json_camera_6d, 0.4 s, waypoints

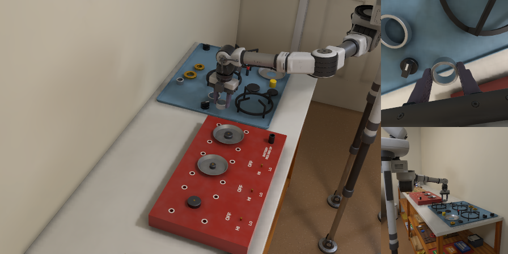R 129 -100 1907, -4 78 62, 85 35 -39, 44. Base. Camera 1164, 4 -78 -62
{"arm": {"position": [0.129, -0.100, 1.907], "rotation": [0.519, -0.519, 0.680, 0.854, 0.349, -0.386], "gripper": 0.044}, "base": [0.000, 0.000, 0.000]}

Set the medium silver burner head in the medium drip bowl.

{"arm": {"position": [0.139, -0.049, 1.765], "rotation": [0.517, -0.520, 0.680, 0.855, 0.347, -0.385], "gripper": 0.039}, "base": [0.000, 0.000, 0.000]}
